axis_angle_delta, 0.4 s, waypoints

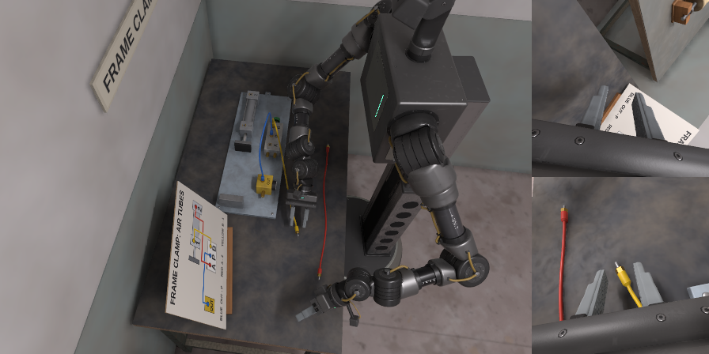R 334 213 46, 10 69 -72, 99 -14 0, 36. L 334 565 138, 70 27 -66, 55 38 74, 34. Base. Camera 450 846 1389, 0 -53 -85, -100 -1 0

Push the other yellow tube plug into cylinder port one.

right position: 0.2 0.8 -2.9; rotation: 0.23 -0.39 -0.89 0.1
left position: 0.0 0.0 0.0
base: 0.0 0.0 0.0
